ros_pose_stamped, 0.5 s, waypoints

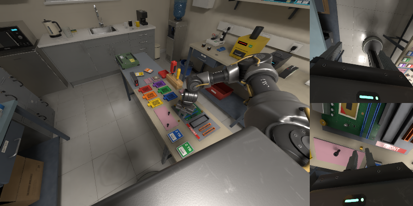R 426 -370 77, 2 0 -100, -81 -58 -2, 23. L 477 416 437, 0 0 -100, 0 -100 0, 110. Base. Camera 122 -29 706, 59 -25 -77, -39 -92 0
right_pose: {position: {x: 0.4258, y: -0.3696, z: 0.0771}, orientation: {x: -0.890, y: 0.456, z: -0.011, w: 0.005}}
right_gripper: {position: 0.0233}
left_pose: {position: {x: 0.4774, y: 0.4164, z: 0.4371}, orientation: {x: 1.000, y: 0.000, z: -0.001, w: 0.001}}
left_gripper: {position: 0.1100}
base: {forward: 0.0000, left: 0.0000, turn_left: 0.000}

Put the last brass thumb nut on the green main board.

right_pose: {position: {x: 0.4221, y: -0.3643, z: 0.0705}, orientation: {x: -0.617, y: 0.786, z: -0.012, w: 0.015}}
left_pose: {position: {x: 0.4772, y: 0.4162, z: 0.4374}, orientation: {x: 1.000, y: 0.000, z: 0.000, w: 0.001}}
base: {forward: -0.0002, left: 0.0000, turn_left: -0.001}
